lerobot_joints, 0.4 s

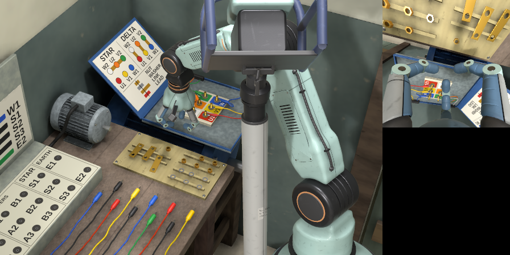R joints -23 19 99 -10 50 2, 452 181 82, 6 -4 -100, 89 45 3, 32, tips 0 -24 133, 21 12 133, -21 12 133. Torso joints 166. Base. Camera -847 685 1344, 68 -28 -67, -37 -93 2
{"j1.pos": -23.3, "j2.pos": 19.4, "j3.pos": 98.9, "j4.pos": -10.2, "j5.pos": 49.8, "j6.pos": 2.5, "grip.pos": 23, "thumb_x.pos": 0.0, "thumb_y.pos": -24.1, "thumb_z.pos": 132.6, "index_x.pos": 20.9, "index_y.pos": 12.0, "index_z.pos": 132.7, "middle_x.pos": -20.9, "middle_y.pos": 11.6, "middle_z.pos": 132.8, "t1.pos": 165.8, "forward.pos": 0.0, "left.pos": 0.0, "turn_left.pos": 0.0}

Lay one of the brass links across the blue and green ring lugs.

{"j1.pos": -35.5, "j2.pos": 19.7, "j3.pos": 101.7, "j4.pos": -16.9, "j5.pos": 49.0, "j6.pos": 11.2, "grip.pos": 23, "thumb_x.pos": 0.0, "thumb_y.pos": -23.7, "thumb_z.pos": 132.6, "index_x.pos": 20.9, "index_y.pos": 12.1, "index_z.pos": 132.6, "middle_x.pos": -21.0, "middle_y.pos": 11.6, "middle_z.pos": 132.7, "t1.pos": 165.8, "forward.pos": 0.0, "left.pos": 0.0, "turn_left.pos": 0.0}
